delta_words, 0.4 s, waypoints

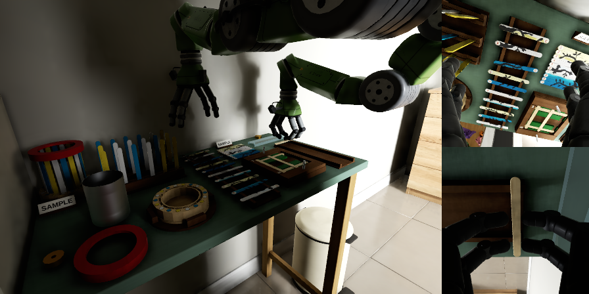R 233 257 808, 0 100 0, -57 0 82, 12, tips 18 -14 130, 18 14 131, -18 14 131, -18 -14 131. L -81 133 666, 0 100 0, 63 0 78, 126, tips 18 74 147, 18 -74 147, -18 -74 147, -18 74 147. Base. Camera 280, -1 33 95, 100 4 0

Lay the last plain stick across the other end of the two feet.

R left 2 down 11 tipaway 0 close 1t500501500i500500500m500500500r500500500 L right 0 B500500500
